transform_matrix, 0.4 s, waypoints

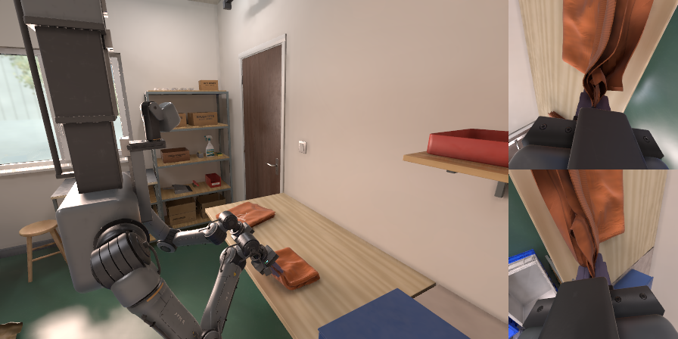R 557 -109 911, 62 0 -79, 79 0 62, 11. L 558 106 910, 62 0 -79, -79 0 -62, 11. Base. Camera 103 -838 1587, 42 86 -27, 90 -44 -2
right matrix: 0.002 0.786 0.619 0.557 1.000 -0.001 -0.002 -0.109 -0.001 0.619 -0.786 0.911; gripper: 0.011
left matrix: -0.005 -0.786 0.618 0.558 -1.000 0.004 -0.004 0.106 0.000 -0.618 -0.786 0.910; gripper: 0.011
base: 0.000 0.000 0.000

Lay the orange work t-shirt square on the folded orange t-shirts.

right matrix: 0.002 0.787 0.617 0.558 1.000 -0.002 -0.002 -0.109 -0.001 0.617 -0.787 1.012; gripper: 0.006
left matrix: -0.005 -0.787 0.617 0.558 -1.000 0.004 -0.004 0.106 0.001 -0.617 -0.787 1.011; gripper: 0.006
